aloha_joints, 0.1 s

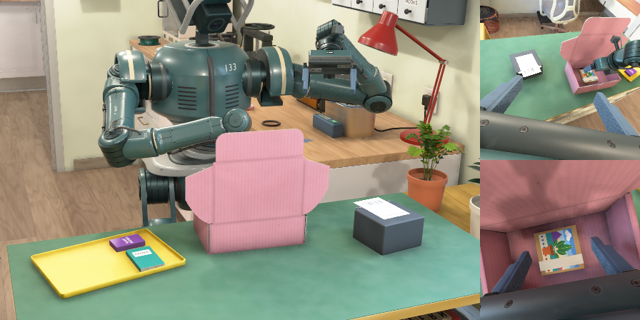R joints 71 12 -69 90 -133 97 66, 542 -6 73, 43 1 -90, 2 -100 0, 92. L joints 33 73 20 144 -89 89 33, 353 264 308, 77 -30 -56, -38 -92 -4, 110. Torso joints 362. Base. Camera 1960 -426 697, -91 26 -32, 27 96 2
[0.570, 1.282, 0.353, 2.511, -1.550, 1.545, 0.578, 1.00, 1.239, 0.213, -1.201, 1.570, -2.328, 1.686, 1.147, 0.84, 0.362, 0.000, 0.000, 0.000]

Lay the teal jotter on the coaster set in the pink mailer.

[0.571, 1.284, 0.351, 2.511, -1.550, 1.544, 0.578, 1.00, 1.267, 0.337, -1.138, 1.681, -2.257, 1.709, 1.082, 0.62, 0.362, 0.000, 0.000, 0.000]
